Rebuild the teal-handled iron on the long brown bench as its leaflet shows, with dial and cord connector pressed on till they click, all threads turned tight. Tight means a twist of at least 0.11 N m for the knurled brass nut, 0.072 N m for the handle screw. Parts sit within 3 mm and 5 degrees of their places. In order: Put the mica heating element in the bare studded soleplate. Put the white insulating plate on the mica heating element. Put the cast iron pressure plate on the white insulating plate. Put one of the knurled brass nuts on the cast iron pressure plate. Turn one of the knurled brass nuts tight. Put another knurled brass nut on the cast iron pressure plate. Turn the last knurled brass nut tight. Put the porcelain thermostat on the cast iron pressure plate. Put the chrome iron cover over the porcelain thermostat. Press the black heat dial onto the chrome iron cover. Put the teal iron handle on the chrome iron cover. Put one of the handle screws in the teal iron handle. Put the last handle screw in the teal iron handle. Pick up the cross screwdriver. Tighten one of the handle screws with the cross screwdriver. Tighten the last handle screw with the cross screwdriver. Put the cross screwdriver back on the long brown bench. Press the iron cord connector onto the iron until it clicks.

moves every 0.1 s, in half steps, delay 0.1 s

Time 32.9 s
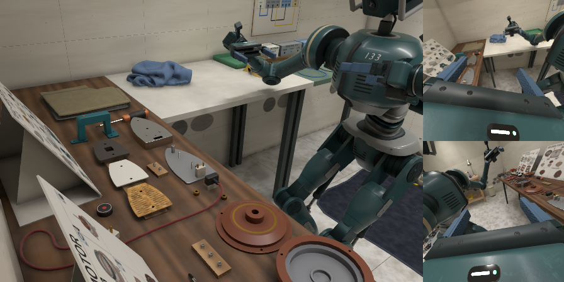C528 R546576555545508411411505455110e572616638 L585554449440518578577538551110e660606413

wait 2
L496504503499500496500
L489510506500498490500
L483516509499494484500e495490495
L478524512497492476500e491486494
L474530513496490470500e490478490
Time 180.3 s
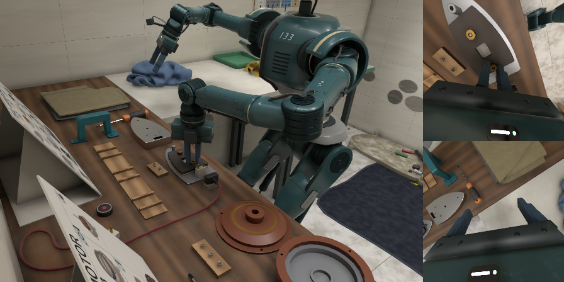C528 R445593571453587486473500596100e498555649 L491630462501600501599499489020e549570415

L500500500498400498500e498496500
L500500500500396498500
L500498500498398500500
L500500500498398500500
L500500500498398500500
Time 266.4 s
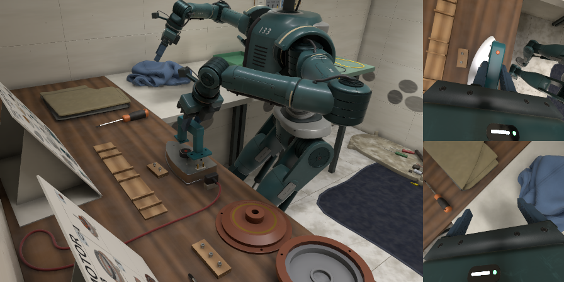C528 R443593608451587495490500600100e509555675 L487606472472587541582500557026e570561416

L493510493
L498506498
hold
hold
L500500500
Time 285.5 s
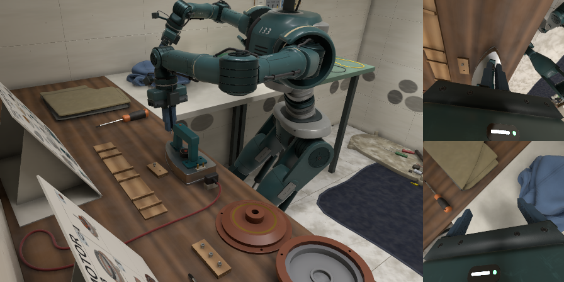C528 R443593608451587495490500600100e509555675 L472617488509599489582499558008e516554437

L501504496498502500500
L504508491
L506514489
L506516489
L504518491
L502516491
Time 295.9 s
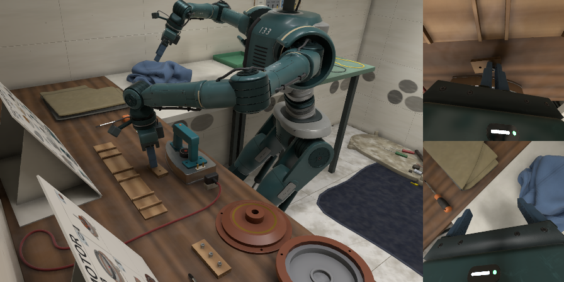C528 R443593608451587495490500600100e509555675 L462633462513599504470500595008e522562431

L500486500
L500490500
L500494500
hold
hold
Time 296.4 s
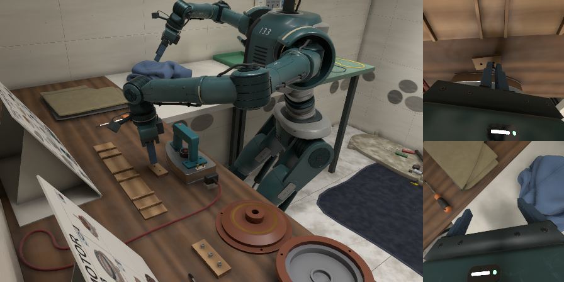C528 R443593608451587495490500600100e509556674 L462630462514599504470500595008e523560431

hold
L500492500
L500480500
L500462500
L500444500
L500424500
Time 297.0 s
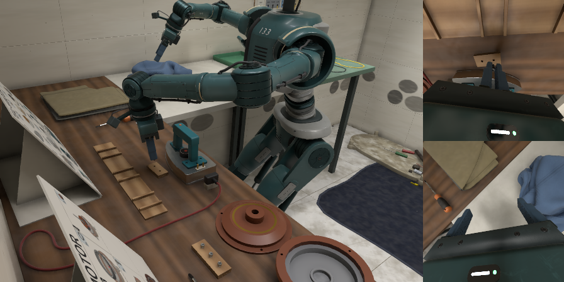C528 R443593608451587495490500600100e509556674 L462625462513599504470500595008e523559431

L502408502
L502400502
L502398500500498500500
L504410499502492500500
L508428498502488500500
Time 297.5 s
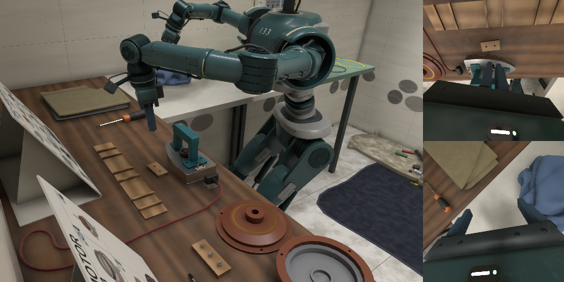C528 R443593608451587495490500600100e509556674 L463601462513599504469500595008e524550430

L514454497500480500500
L518474497500472500500e518484490
L522490496500468498500
L523498493500464498500
L523502493500464500500
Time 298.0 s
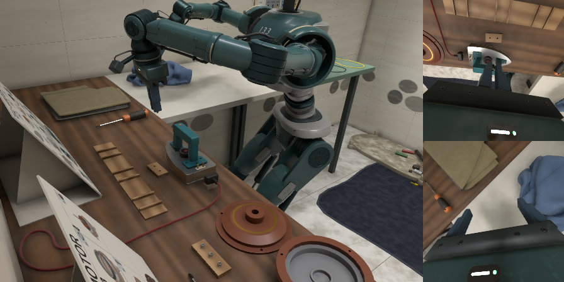C528 R443593608451587495490500600100e509555675 L466589461512599507450500587008e529545429

L523500493500464500500
L523500493500462500500
L523500493500462500500
L524500495500464500500
L524500495502464500500
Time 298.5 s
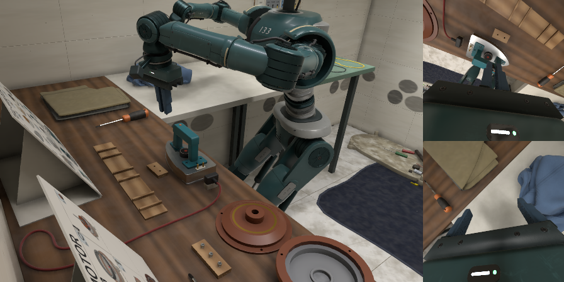C528 R443593608451587495490500600100e509555675 L473589459509599511423500564008e536546424

L523500493502464500500
L523500493500464500500
L523500493500464498500
L525500493500462498500
L523500493500462500500
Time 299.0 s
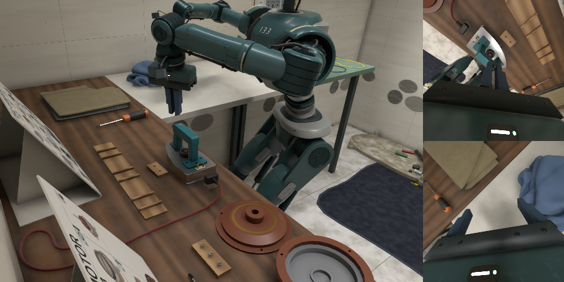C528 R443593608451587495490500600100e509555675 L479589458505599513406500534008e545548421

L523500493500464500500
L523500493500464500500
L523500493500464500500
L523500491500464500500
L523500491500464500500
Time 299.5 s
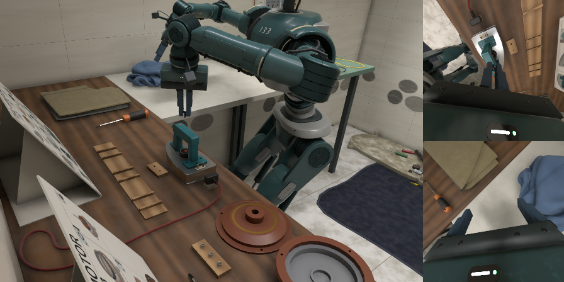C528 R443593608451587495490500600100e509555675 L486589456500599514400500500008e553550418

L523500493500462500500
L523500493500462500500
L525500493500464500500
L523502493502464498500
L521510492502468498500
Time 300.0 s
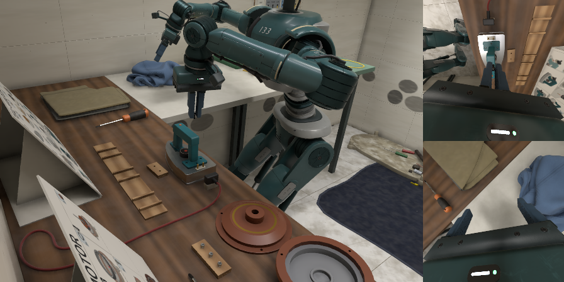C528 R443593608451587495490500600100e509555675 L491589454495599513405499468008e562552417

L519522492500472500500
L515544495500478500500
L510566498500486500500
L504582497500492500500
L502588498
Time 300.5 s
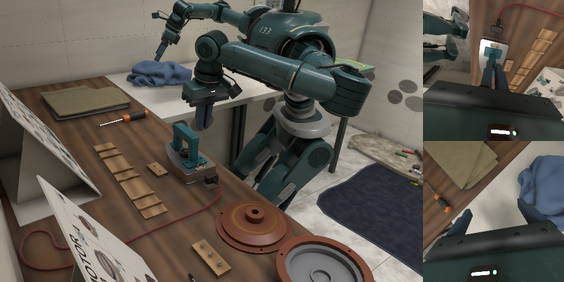C528 R444593608451587495490500600100e509555675 L497598453492599512417500444008e569556416

L500580500498500500500
L500562500
L500538500
L500520498
hold
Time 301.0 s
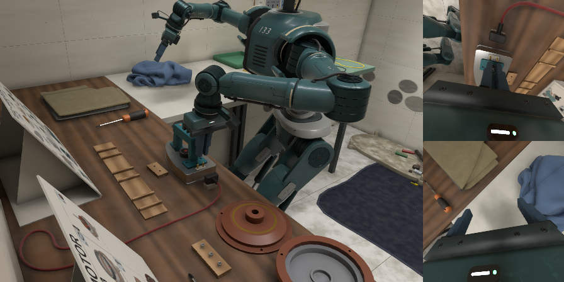C528 R443593608451587495490500600100e509555675 L497617453492599512418500443008e570559416

L500502500
hold
hold
L497502505
L495506507
L492512512
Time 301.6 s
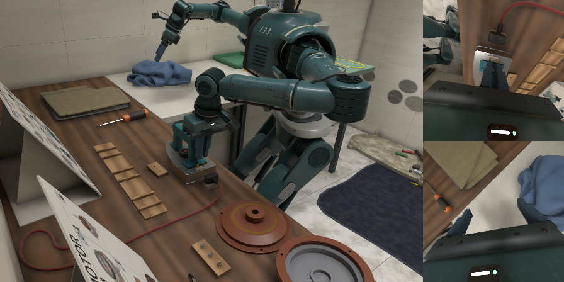C528 R443593608451587495490500600100e509555675 L497618453492599512418500443008e570559416

L492514512500502500500
Re502500500 L492514512e486492501
L494514509
L495508505
L500506502
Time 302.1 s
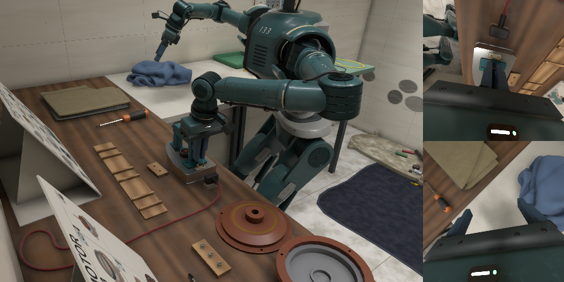C528 R443593608451587495490500600100e509555675 L495621456492599512417500444008e566558416

L500504500
hold
hold
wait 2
L500502500
L500504500
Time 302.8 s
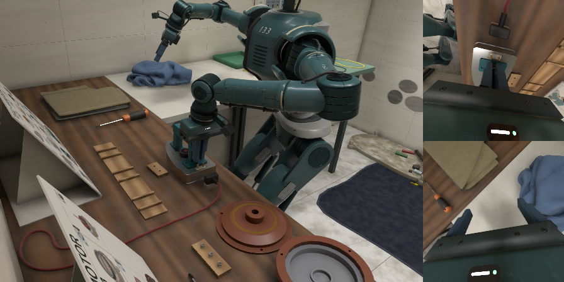C528 R443593608451587495490500600100e509555675 L494622456492599512417500444008e566558416

L500508500
L500510500
L500512500
L500500500
hold
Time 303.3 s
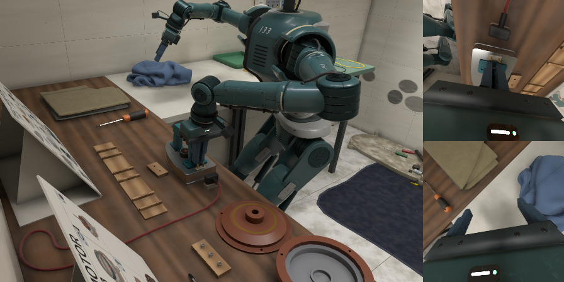C528 R444593608451587495490500600100e509555675 L494624456491599512417500444008e566558416

hold
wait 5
L500498502
hold
L498498502
hold
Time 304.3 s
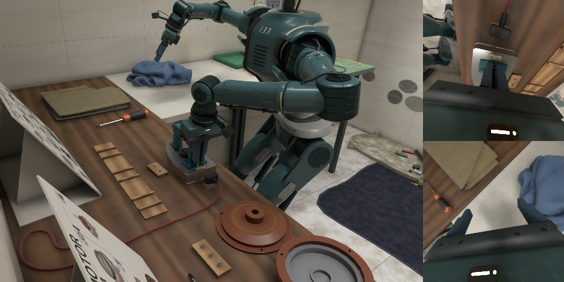C528 R443593608451587495490500600100e509555675 L494624456492599512417500444008e566558416

L498498500
L498498500
hold
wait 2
L500502500
L500504500500500498500
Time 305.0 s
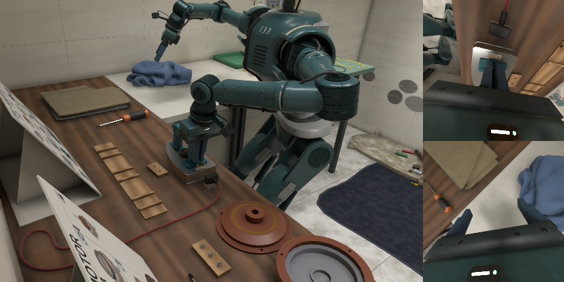C528 R443593608451587495490500600100e509555675 L494623456492599512417500444008e565558416

L502506500
L502508500
L502510500
L500510500
L500510500
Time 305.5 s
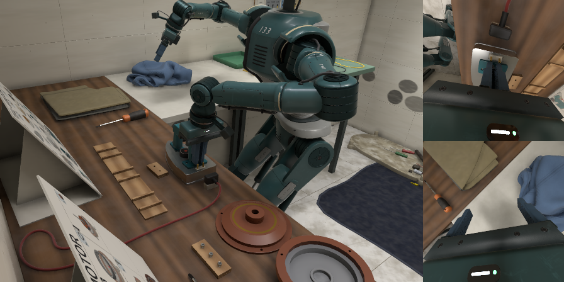C528 R443593608451587495490500600100e509555675 L494625456493599512417500444008e565558416

L500508500
L500508500
L500500500
hold
hold
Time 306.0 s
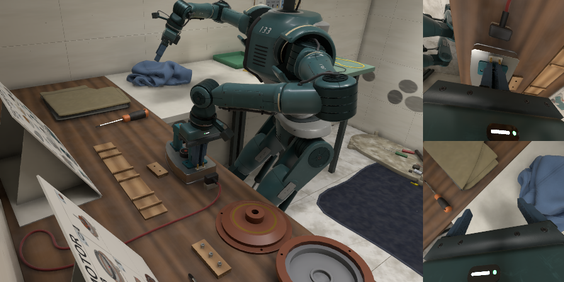C528 R444593608451587495490500600100e509555675 L494626457492599512417500444008e564559416

hold
hold
hold
R498504488500496500474 L500500500500500500509
R493512473500492500500
R488520449500486500500
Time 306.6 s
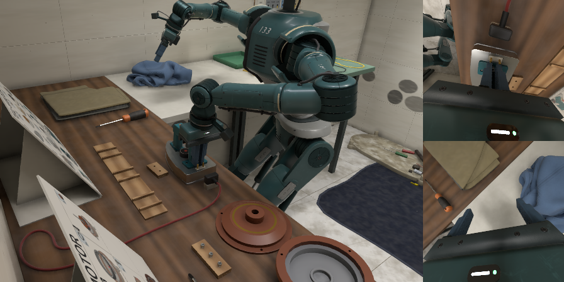C528 R443594607451587495489500599096e509555674 L494626457492599512417500444008e564559416

R482528430500482500500 L500498500
R479534412500476500500 L502490498
R476540401500472500500 L503480495
R476542397498470502500e438506443 L506466491500502500500
R475542395498470502500 L509452486500504500500
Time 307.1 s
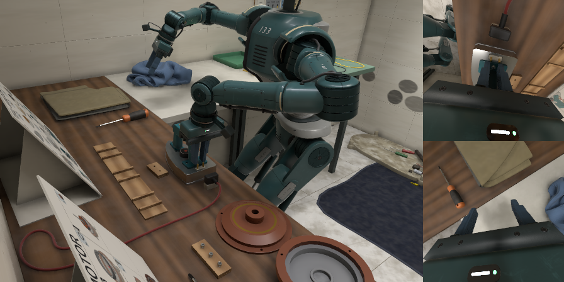C528 R438603584453587484468500595074e495556664 L495623456493599512417500444017e565558416

R475540395500470502500 L509444484498510498500
R478540396500470500500 L505442485496516499500
R476542399498472500500 L498446490491524498500
R477538405498472500500 L493450495489530496500
R482532420498476500500 L488452500489534494500
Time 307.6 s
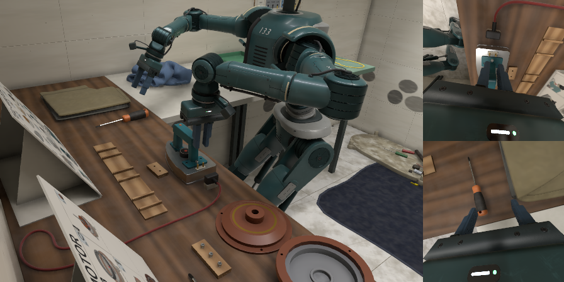C528 R431614556459587472444500583074e479560645 L496608452495600507410499457017e568557416

R486524440498482502500e481508453 L486454501489536496500e462474505
R491514463 L486454501489536496500
R495506483500496500500 L488456500487534496500
R498504492 L486464501487536496500
L484472501487536498500
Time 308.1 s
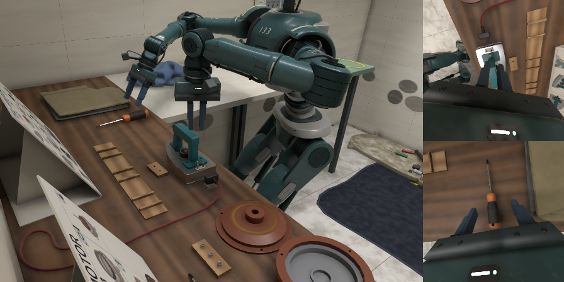C528 R429619545463587468434500575074e474563633 L492596452500600497401499489017e558552417

L484482499487536498500
R500498500 L485490499488536500500
L484496501488536502500
L484500501486534503500
L484500501487534505500
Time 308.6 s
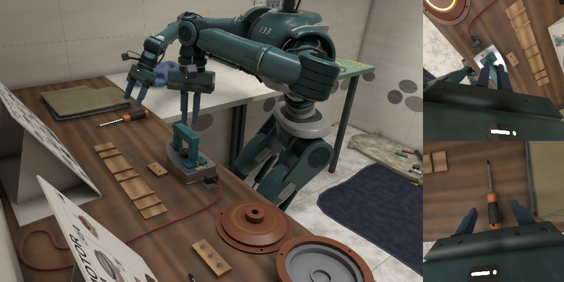C528 R429619544463587467434500575074e474563633 L488593452497599487402500520017e552549419

L484500501489536504500
L482500502489536504500
L482500502489536506500
L482500502489536508500
L482500502489534508500
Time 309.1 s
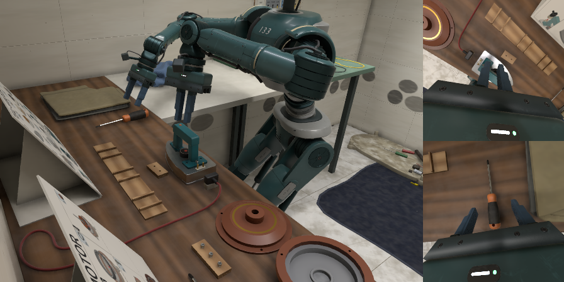C528 R429619544463587467434500575074e474563633 L483592453485596478416500555017e550549419

L482500502491534508500
L482502502491536508500e515500495
L484502503494536509500
L484500503494536511500
L484500503494536511500
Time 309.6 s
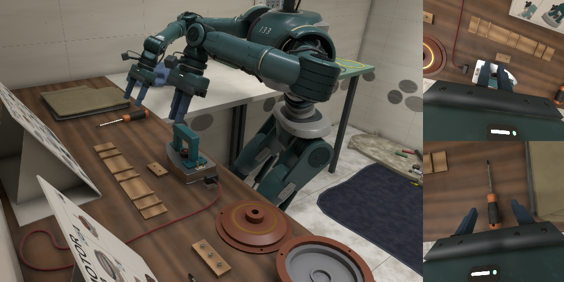C528 R429618544462587467434500575074e474563633 L478593453470593478439499579017e553549418

L484500503492536512500
L485500505492534512500
L485500505494530509500
L485502505495524507500
L486502503497518507500
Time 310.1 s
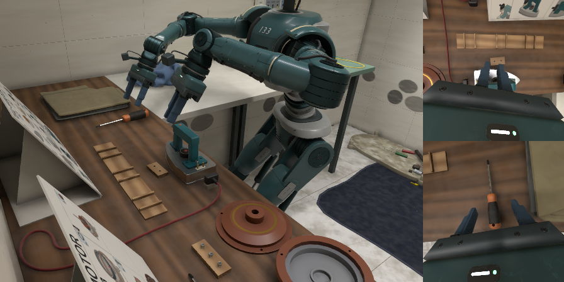C528 R429619544462587467434500575074e474563633 L475593454456588483464500593017e558552417

L490502502499512504500
L492502502
hold
hold
hold
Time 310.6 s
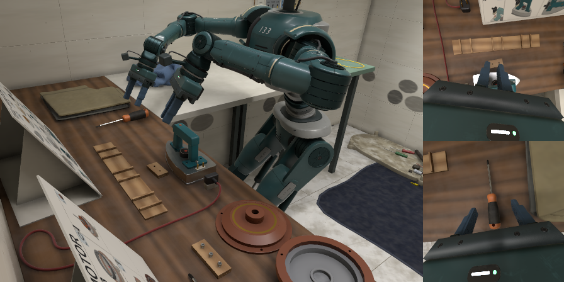C528 R429619544463587467434500575074e474563633 L472593455451586487473500596017e558553417

R497506496500502500480
R495514493500504500500
R493524487500508500500
R489530484500510500500
R489536484500510502500
R491536487500508502500
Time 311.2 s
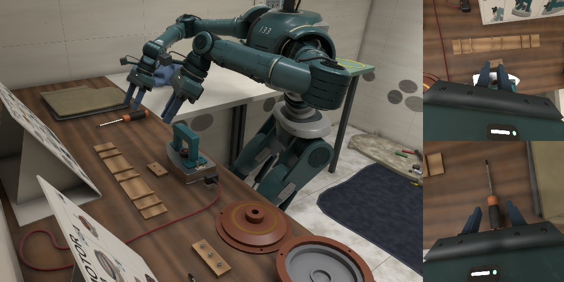C528 R427622542461587469438500578054e473566629 L472593455451586487473500596017e558553417

R496536491500506500500
R497530496
R500526498
R500522500
R500516500
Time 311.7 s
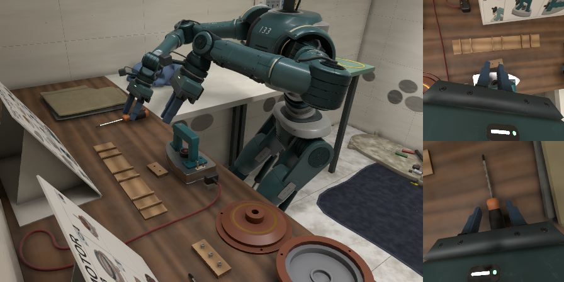C528 R426632539459587471442500581054e472570625 L472593455451586487473500596017e558553417

R500510500
R500504500
hold
R500502500500500500460
R500502500500500500460
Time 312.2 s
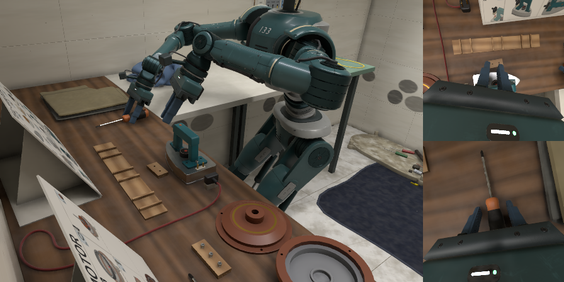C528 R426634539459587471442500581054e472572625 L472593455451586487473500596017e558553417

R500500500500500500460
R500500500500500500467
hold
hold
hold
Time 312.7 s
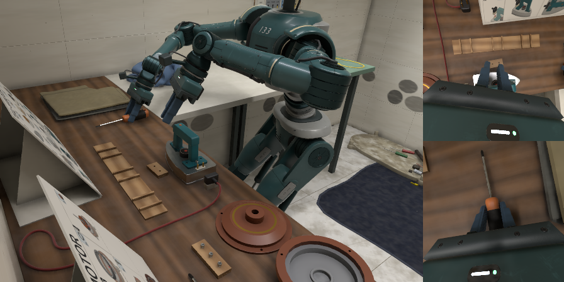C528 R426634539459586471442500581029e472572625 L472593455451586487473500596017e558553417

hold
R500494500 L500494510502498500538
R500484500 L498486523506494499500
R500470500500500498500 L500474541510488500500
R504460499499502496500 L499464557515484501500
R509452494498506492500 L500454571516480501500e450464516
R515448491500510488500 L500448582520478500500e443454523
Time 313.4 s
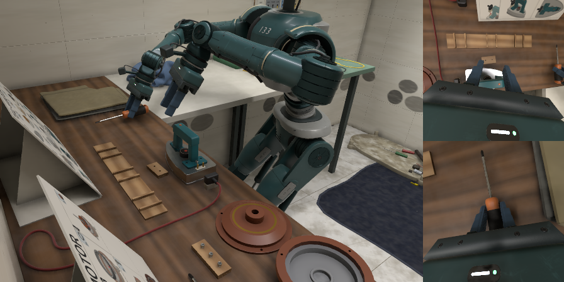C528 R426629539460587471442501582029e472569626 L472588463452587489466493594047e553550418

R520450490498516482500 L501446586522476500500
R526454487497520476500 L500446584522474500500
R530458486497520472500 L498446584520476498500
R531458484499520472500 L499446586520476498500
R531458484499522472500 L499446586522476500500
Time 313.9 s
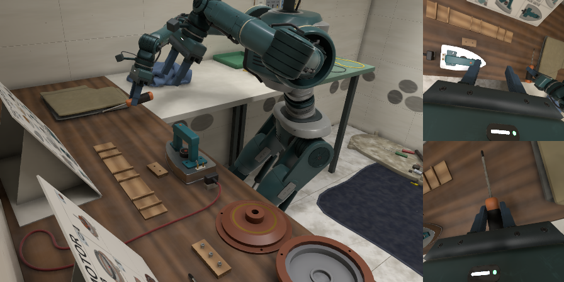C528 R432616537473593475457512589029e471563622 L472574485455589495445477581055e537538426

R533456483499522472500 L501446586523476502500e456454545
R531458484499522472500 L501446586520476500500e459450551
R531456484499522472500e498478478 L500446584520476500500e462452554
R531456484499522472500e498478478 L499452576520478500500
R531456484497520472500 L500460561516482501500
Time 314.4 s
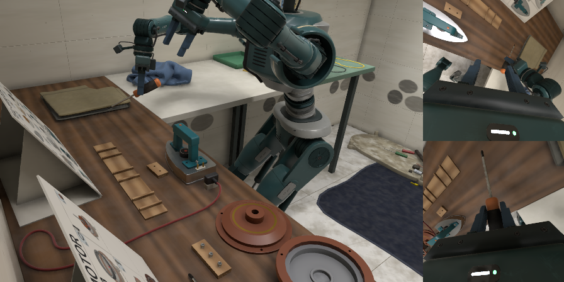C528 R441605532493597477481521596029e470558616 L472559509456590502429463560055e524525439

R531458484497520472500 L500472543512488500500
R531456484499522472500 L500482529508492500500
R531454482499522472500 L499490515
R531454482499522472500
R531456482499522472500
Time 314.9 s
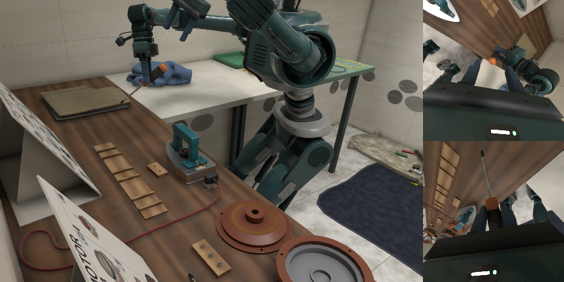C528 R449593528514596474507525597029e469554611 L472552519455589506423458548055e520520447

R531456482499522472500
R531454482497520472500
R529454482497520474500
R526460485499520476500
R522466488500516478500
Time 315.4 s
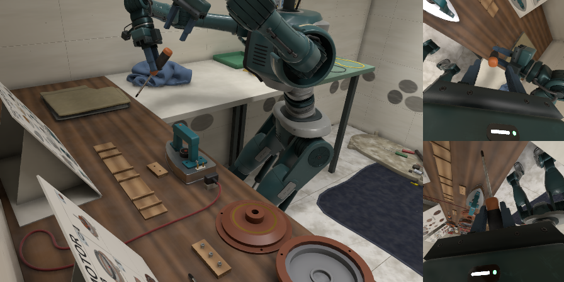C528 R458580523532589468533522592029e469552607 L472552519455589506423458548055e520520447

R517476491499512484500
R511484494498508492500
R504492497499504496500
R500496498
hold
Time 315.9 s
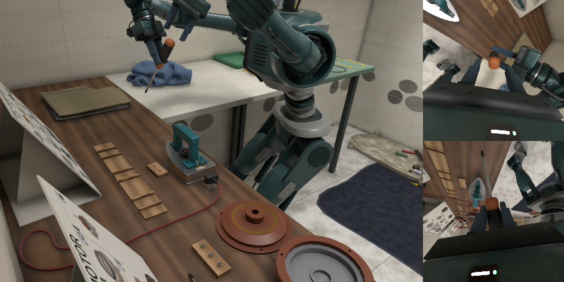C528 R462575521540584463545517588029e469551607 L472552519455589506423458548055e520520447

hold
hold
L496506503
L495512505
L489520506
L485526509
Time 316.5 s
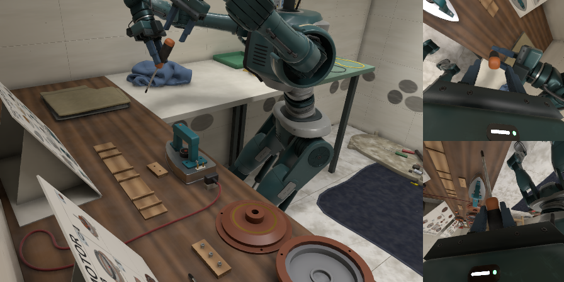C528 R462574521540584463545517588029e469551606 L472553520455589506423458548055e520520447

L481534508
L479538506
L480536504
L484532503
L490522502
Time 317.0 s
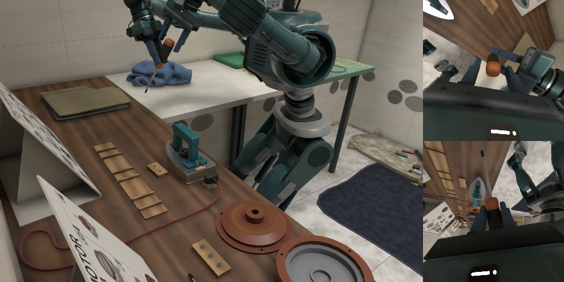C528 R462575521540584463545517588029e469551606 L467562522455589506423458548055e516524448

L494512501
L496506501
hold
hold
L500500500500498500460
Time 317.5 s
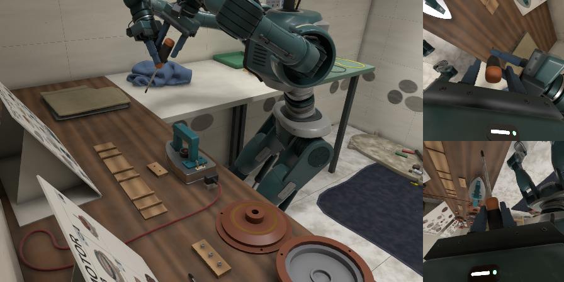C528 R462574521540584463545517588029e469551606 L465565522455589506423458548055e515525448

L500500500500498500460
L500500500498500500460
L500500500498500500464
hold
R502500500
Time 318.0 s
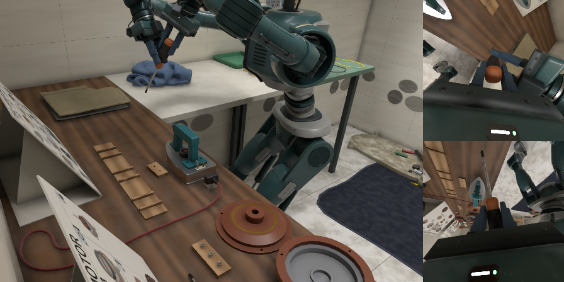C528 R462574521540584463545517588029e469551606 L465566522455589505423458548029e514525449

hold
hold
R502500500500500500521
L500500500502500500500
hold
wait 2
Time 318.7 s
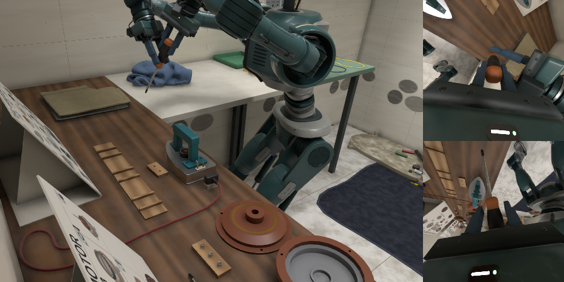C528 R462574521540584463544517588049e469551606 L465566522455589506422458547028e515525448

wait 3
R498498502
R494492503
R489480508
R485466515
R480454520 L501498496500498498500
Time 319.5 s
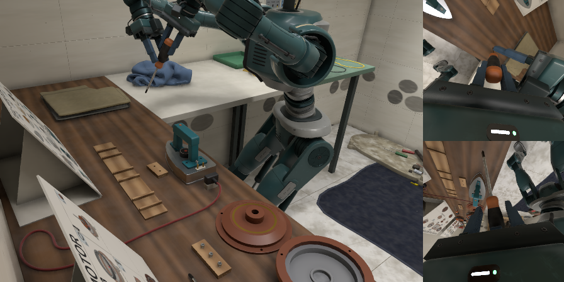C528 R461572522540584463545517588050e470550606 L465566522455589506422458547028e515525448

R476448523 L502498489499496496500
R479454518 L504496479500490492500
R484468513 L508496468504484487500
R491482508 L510494457505478483500
L512492449504472481500
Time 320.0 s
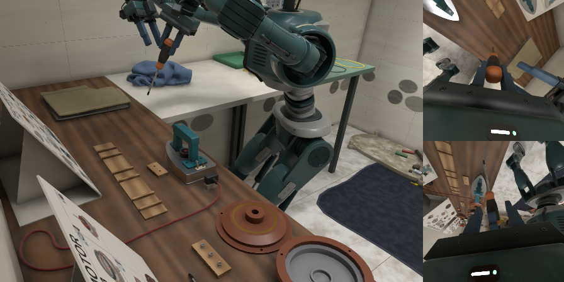C528 R456561526540584463545517588050e471544606 L466565519459591504418462543028e516525447

L514492444504470479500
L513492442504470477500
L513492442505470475500
L514492444506470476500
L514494446504470479500
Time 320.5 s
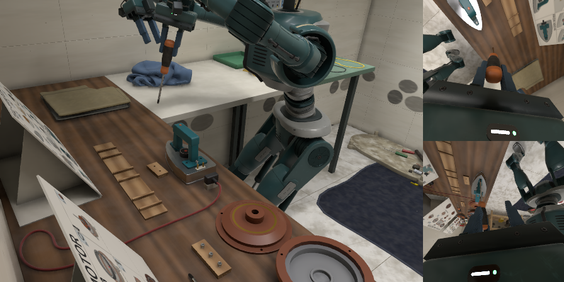C528 R455560527540584464545517588050e471543605 L469563504478598499404478518028e520526442

L512498449504472479500e518502486
L512512457502476481500
L508530468502482487500
L504548479500488492500
L502556489
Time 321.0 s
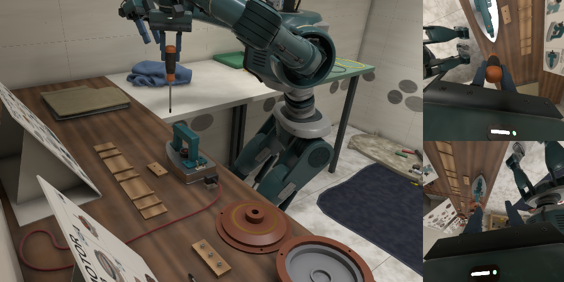C528 R455560527540584464545517588050e471543605 L472564491497600500400497492028e524529438

L502552498
R500500502 L500538500500500500500
L500522500
hold
hold
